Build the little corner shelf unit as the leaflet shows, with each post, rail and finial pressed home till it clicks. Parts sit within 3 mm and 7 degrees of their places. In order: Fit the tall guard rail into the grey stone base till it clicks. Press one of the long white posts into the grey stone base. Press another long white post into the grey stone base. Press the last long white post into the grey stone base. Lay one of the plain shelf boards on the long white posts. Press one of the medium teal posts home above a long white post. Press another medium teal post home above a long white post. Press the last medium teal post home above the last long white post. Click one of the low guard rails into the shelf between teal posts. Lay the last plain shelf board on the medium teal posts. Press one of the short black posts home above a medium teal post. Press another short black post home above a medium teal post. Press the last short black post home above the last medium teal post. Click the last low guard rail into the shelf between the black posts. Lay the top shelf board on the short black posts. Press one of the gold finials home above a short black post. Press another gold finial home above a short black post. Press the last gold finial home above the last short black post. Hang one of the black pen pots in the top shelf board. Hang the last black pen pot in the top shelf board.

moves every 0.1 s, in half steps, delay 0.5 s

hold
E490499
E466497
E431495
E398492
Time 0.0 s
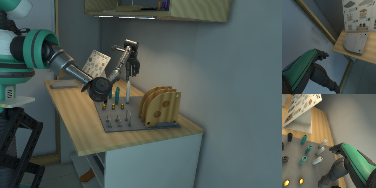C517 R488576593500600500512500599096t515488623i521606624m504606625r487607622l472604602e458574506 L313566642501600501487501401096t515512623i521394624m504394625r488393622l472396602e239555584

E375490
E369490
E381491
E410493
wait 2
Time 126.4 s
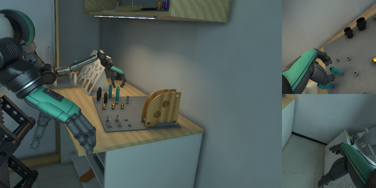C517 R461566366500600500599500513096t515488623i521606624m504606625r487607622l472604602e366559374 L470601610503600501412503453029t515475624i524430625m506430625r490460565l479461559e369580578

Lt500497500i500503500m500503500
Lt500495500i500505500m500505500
Lt500495500i500505500
Lt500495500i500505500m500505500
Lt500496500i500505500m500505500
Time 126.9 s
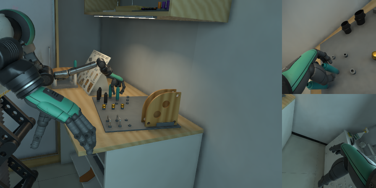C517 R461566366500600500599500513096t515488623i521606624m504606625r487607622l472604602e366559374 L470609610504600501412504454032t515476624i524430625m506430625r490460566l479461560e368581577

Lt500496500i500505500m500505500
Lt500501500i500506500m500505500
Lt500498499i500501499m500501499
Lt500492498i499502499m500502499r500500499l500500499
Lt501486496i499502498m500503498r500500497l501500497
Lt501487496i499505498m500505498
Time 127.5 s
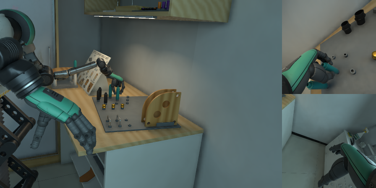C517 R461566366500600500599500513096t515488623i521606624m504606625r487607622l472604602e366559374 L470609610504600501412504454018t515470625i524437626m506437626r490460566l479461560e368581577

Lt501488497r500500497l501500497
Lt501490497r500500497l501500497
Li499506499r500500497
Lr500500497l500500498
Lr500500497l500500498
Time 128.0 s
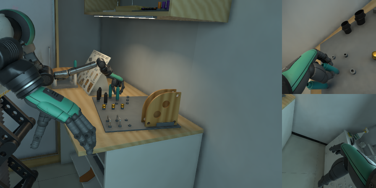C517 R461566366500600500599500513096t515488623i521606624m504606625r487607622l472604602e366559374 L470609610504600501412504454015t515468624i524438625m506438625r490460564l479461558e368581577

L499490498
L497472500t501489497r500499498l500499498
L489458499
L473452499500498500500
L450448500500494503500r499499499l500499499
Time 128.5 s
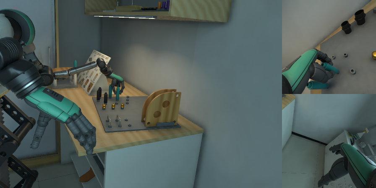C517 R461566366500600500599500513096t515488623i521606624m504606625r487607622l472604602e366559374 L470609610504600502412504454015t515468624i524439626m506438625r491460560l479461554e368581577

L433436502500492503500
L420426502500490500500
L415422501500490500500i499506498r500499499l500499499
L411424507500490500500
L409428514498488501500
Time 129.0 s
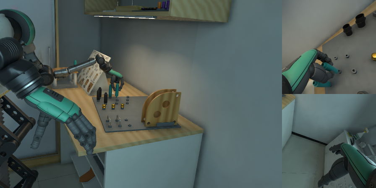C517 R461566366500600500599500513096t515488623i521606624m504606625r487607622l472604602e366559374 L467601610504600502412504452015t515468624i524439626m506438625r491459558l479460552e365581578

L406434522500486503500
L405442533500486503500
L404452544500486503500
L405462554498484501500
L408472565500482500500
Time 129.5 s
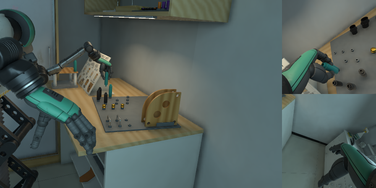C517 R461566366500600500599500513096t515488623i521606624m504606625r487607622l472604602e366559374 L446582612505600503417505445015t515468624i524439625m506438625r490458556l478458551e355583581

L412482572500480500500
L414488578501480502500
L414492581500482503500
L414494581501482502500
L414494581500480500500
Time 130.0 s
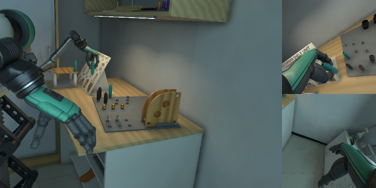C517 R461566366500600500599500513096t515488623i521606624m504606625r487607622l472604602e366559374 L422570622504600503425505434015t515468624i524439625m506438625r490458556l478458551e347582582

L415494582501480502500
L415492582501480502500
L418492583501482502500
L419494584502482499500
L425496587503482500500
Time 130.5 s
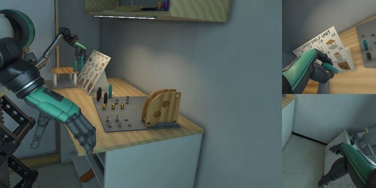C517 R461566366500600500599500513096t515488623i521606624m504606625r487607622l472604602e366559374 L400568641503600503437505423015t515468624i524439625m506438625r490458556l478458551e341581584

L433500594503480500500
L445502602501480502500
L458504609501482502500
L469506612503484500500
L479510615503484500500
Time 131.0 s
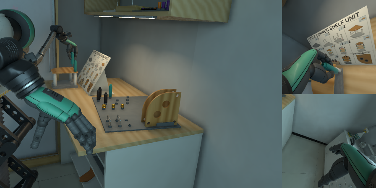C517 R461566366500600500599500513096t515488623i521606624m504606625r487607622l472604602e366559374 L379567662503600504450505414015t515468624i524439625m506438625r490458556l478458551e338577589

L486512614503484500500
L490514608503486500500
L490522584503488500500
L496532548
L500532518
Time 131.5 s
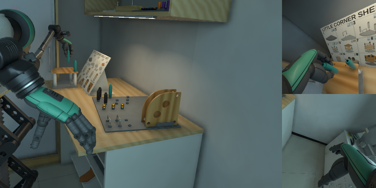C517 R461566366500600500599500513096t515488623i521606624m504606625r487607622l472604602e366559374 L367568688502600504463504407015t515468624i524439625m506438625r490458556l478458551e338567600

hold
L501504502
hold
hold
L504512499
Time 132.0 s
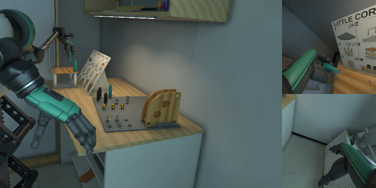C517 R461566366500600500599500513096t515488623i521606624m504606625r487607622l472604602e366559374 L365574708501600504471504404015t515468624i524439625m506438625r490458556l478458551e341557608

L506524498503500500500
L507530496
L505524496
L502516499
L500514500
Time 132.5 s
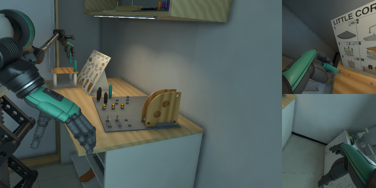C517 R461566366500600500599500513096t515488623i521606624m504606625r487607622l472604602e366559374 L366576708501600505472505404015t515468624i524439625m506438625r490458556l478458551e341558607

L500512500
L500510500
hold
L500502500
hold
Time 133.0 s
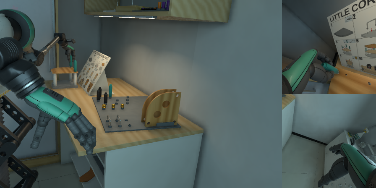C517 R461566366500600500599500513096t515488623i521606624m504606625r487607622l472604602e366559374 L366582708501600506472506404015t515468624i524439625m506438625r490458556l478458551e341561605

hold
Lt502490497m500506497r500499499
L500502500t503481494i498510496m499510495r500499501l500500501
L500508500t504470487i497516493m499516492
L500514500t504466485i497517493m499517492
L500516500r500500499
L500520500l500500499
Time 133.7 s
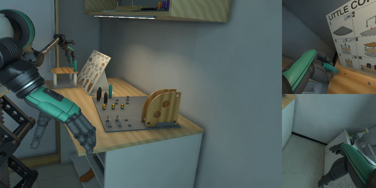C517 R461566366500600500599500513096t515488623i521606624m504606625r487607622l472604602e366559374 L367584708501600506472506404015t515468624i524439625m506438625r490458556l478458551e341561605

L498524501
L498526501t504467485i497517493
hold
hold
L500518500
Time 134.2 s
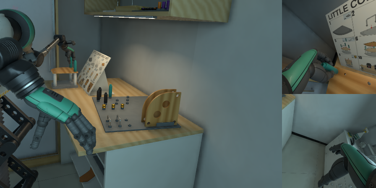C517 R461566365500600500599500513096t515488623i521606624m504606625r487607622l472604602e366559374 L367585708501600507471507404012t516467624i523440625m505440624r490457557l478458552e341562604

L500508500
L501500502
L501494502
L500494500
hold
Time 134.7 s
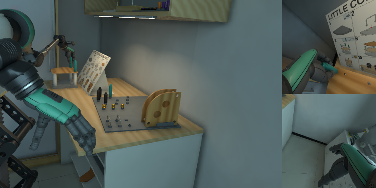C517 R461567365500600500599500513096t515488623i521606624m504606625r487607622l472604602e366559374 L366585708501600507471507404012t516467624i523439625m505440624r490457556l478458551e341562604

Lt502467485i498518493m501515493
hold
hold
L500488500t501473489i498514495m499513494r499499500
L500478500t501478492i498511496m499511495
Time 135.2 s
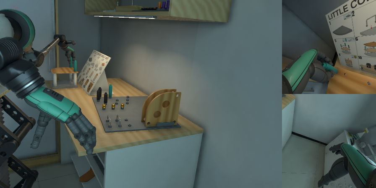C517 R461566366500600500599500513096t515488623i521606624m504606625r487607622l472604602e366559374 L367584708501600506472506404013t516467624i522439625m505440624r490457556l478458551e341562605

L500478500t500481494i499510497m499509496
Lt500484495i499509497m500508496
Lt500485496i499507498m500507497
Lt501486496m500506497
Lt501487496i499505498
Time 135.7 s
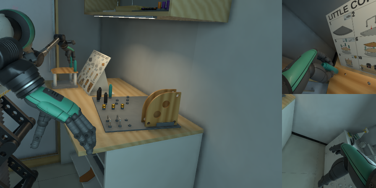C517 R461566366500600500599500513096t515488623i521606624m504606625r487607622l472604602e366559374 L367583708501600506472506404013t515468624i523440625m506439625r490457556l478458551e341561605

L500502500497500500500t501488496m500505498
L500504503496500501500
L500506503496500501500t501489497
L501508502
L500510500
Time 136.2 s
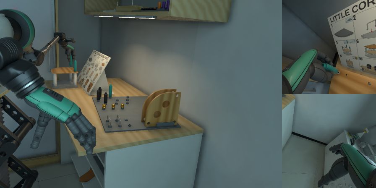C517 R461566366500600500599500513096t515488623i521606624m504606625r487607622l472604602e366559374 L367581708501600506472506404014t514469624i524440625m506439625r489457556l478458551e341561605

L500510500
L500508500i499505499
L500504500
Lt502489497
hold
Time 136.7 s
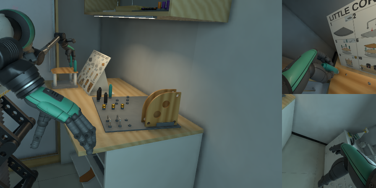C517 R461566366500600500599500513096t515488623i521606624m504606625r487607622l472604602e366559374 L367582708500600503471503404014t514469624i524440625m506439625r489457556l478458551e341559606

hold
L500508500t502480493i498509496m500509496r500501501l501501501
L500514500t504469487i497515494m499514493
L500520500t504466484i496517493m499516492
L500524500t505466484r500499499l500499500
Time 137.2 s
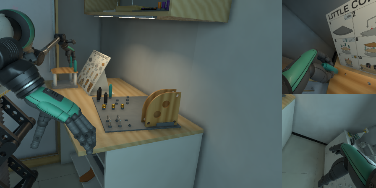C517 R461566366500600500599500513096t515488623i521606624m504606625r487607622l472604602e366559374 L367584708500600503472503404015t515469624i524440625m506439625r489457556l478458551e341560606

L500530500
L498534501t505467485m501516492
L498534501i498518492
hold
Lt504466484i497517493
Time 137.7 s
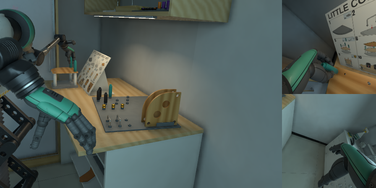C517 R461566365500600500599500513096t515488623i521606624m504606625r487607622l472604602e366559374 L367585708501600504471504404012t514467624i523440625m505439624r490458557l478459552e342560605

hold
hold
L501522502
L501512502
L501504502
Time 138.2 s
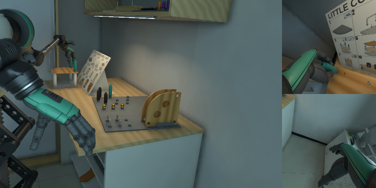C517 R461567365500600500599500513096t515488623i521606624m504606625r487607622l472604602e366559374 L366585708501600505472505404013t516467624i524440625m508439624r490457556l478458551e341561605

L501496502497500500500
L501494502
hold
hold
L501498502t501482494i498509497m499509497
L501500502t500501500i500501500m500501500
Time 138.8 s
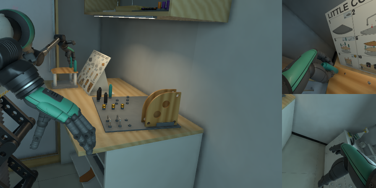C517 R461566366500600500599500513096t515488623i521606624m504606625r487607622l472604602e366559374 L366585708500600503472503404013t516467624i524440625m508439625r490457556l478458551e341561605

Li500499500m500499500
L500502500t500501500i500498500m500498500
Lt500501500i500498500m500497500
Lt500501500i500497500m500497500
Lt500508500i500492500m500491500r500502503l501502502
Lt500509500i500491500r500501503l500501503
Lt500507500m499494500r500502506l501502505
Lt499502500l500501503
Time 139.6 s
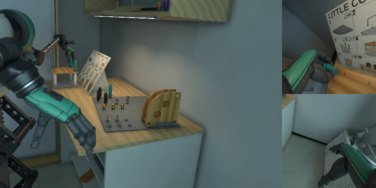C517 R461566366500600500599500513096t515488623i521606624m504606625r487607622l472604602e366559374 L366585708501600503472503404019t516471624i524437625m507437625r490457556l478458551e341560606

Lr500500504l500500502
L502488499r500500502l500500502
L502466499r500500502
L502436493r500500502
L506412485500502500500r500500502l501500501e492476515
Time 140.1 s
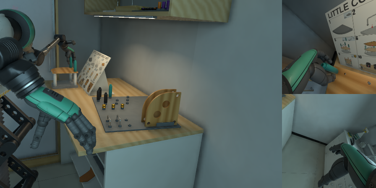C517 R461566366500600500599500513096t515488623i521606624m504606625r487607622l472604602e366559374 L366585708501600503472503404036t515479624i524428625m507428625r490459562l478460556e341560606

L513408463500506500500r500501501l501500501
L523424434498510501500r500501501
L533442412498514501500l500500501
L539452404498516501500l500501501
L546462403497516500500
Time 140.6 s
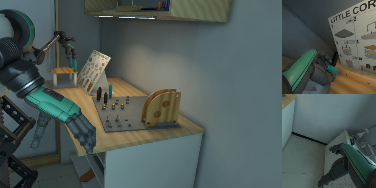C517 R461566366500600500599500513096t515488623i521606624m504606625r487607622l472604602e366559374 L367574707501600503471504404036t515479624i524428625m506428625r490459565l478460558e341558607

L555474404497518500500
L565488406497518500500
L573500412497518500500
L579510417497518500500
L582516420497520500500
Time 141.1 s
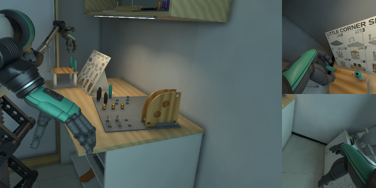C517 R461566366500600500599500513096t515488623i521606624m504606625r487607622l472604602e366559374 L375559687501600504462504408036t515479624i524428625m506427625r490460566l478461560e340563604

L583520419497520500500
L582520420499518498500
L582520420499518498500
L582520420500518500500e511512488
L582520420498518501500
